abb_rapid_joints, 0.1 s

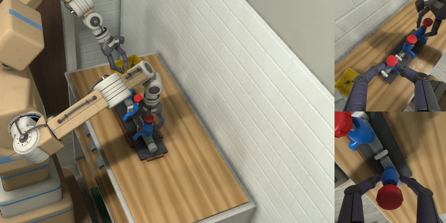R joints 122 -2 -140 69 -49 44 -163, 495 -146 119, 0 0 -100, 84 -53 0, 44, tips 0 -30 145, 0 30 146. L joints 124 30 -107 109 -51 4 -141, 479 96 223, 40 -41 -82, -71 -70 0, 20, tips 0 18 146, 0 -18 147. Torso joints 391. Base. Camera -47 -1191 1512, 34 58 -74, 91 -41 10
T_ROB_R: MoveAbsJ [121.5,-2.5,-140.1,68.7,-49.5,43.6,-163.1], vmax, fine, tool0;
T_ROB_R: g_MoveTo 43.6;
T_ROB_R: Set_thumb [0.0,-30.3,145.4];
T_ROB_R: Set_index [0.0,29.9,146.2];
T_ROB_L: MoveAbsJ [124.2,29.8,-107.1,109.2,-51.0,3.5,-140.5], vmax, fine, tool0;
T_ROB_L: g_MoveTo 19.9;
T_ROB_L: Set_thumb [0.0,18.2,145.6];
T_ROB_L: Set_index [0.0,-18.2,146.9];
Set_torso [391.4];
Set_base [0.0,0.0,0.0];

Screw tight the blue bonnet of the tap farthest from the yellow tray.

T_ROB_R: MoveAbsJ [121.5,-2.4,-140.0,68.7,-49.5,43.5,-163.0], vmax, fine, tool0;
T_ROB_R: g_MoveTo 35.8;
T_ROB_R: Set_thumb [0.0,-26.3,145.4];
T_ROB_R: Set_index [0.0,25.9,146.2];
T_ROB_L: g_MoveTo 19.8;
T_ROB_L: Set_thumb [0.0,18.2,145.7];
T_ROB_L: Set_index [0.0,-18.1,147.0];
Set_base [0.0,-0.2,0.0];
